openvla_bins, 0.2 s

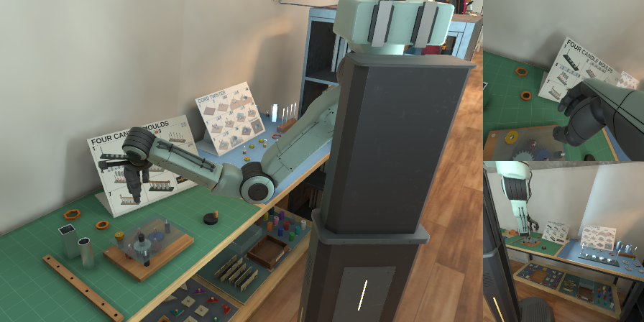R -339 102 1135, -4 88 47, -34 -46 82, 34, tips 19 29 149, 31 82 150, 8 83 150, -13 48 80. Base. Camera 821, 3 -88 -47

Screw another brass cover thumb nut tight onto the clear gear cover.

149 119 158 128 118 121 74 128 128 128 128 128 128 128 128 128 128 128 128 128 128 128
